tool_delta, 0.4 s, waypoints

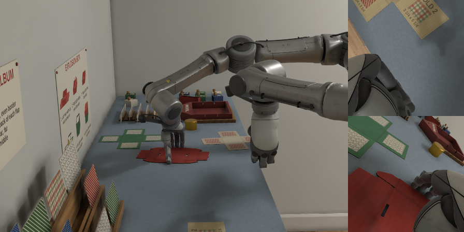R -29 592 1678, 0 100 2, 18 -2 98, 104, tips 6 -33 119, 26 132 122, 9 135 121, -11 131 120. L 198 465 1276, 1 76 66, 0 -66 76, 0, tips 22 -48 87, 19 -52 135, 7 -47 80, -11 -43 71. Base. Camera 591, -1 26 97, 100 3 0

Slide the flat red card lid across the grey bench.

R422452506500499494500t500506503i499495503m498495502r500498501 L500500500t500500500i500500500m500500500r500500500
